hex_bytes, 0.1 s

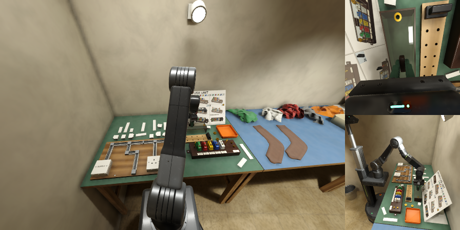R 154 635 698, 0 100 0, 9 0 -100, 13. Base. Camera 704, 0 61 79, 100 0 0

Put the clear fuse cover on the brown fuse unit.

8047FE782800800800EFF800800800
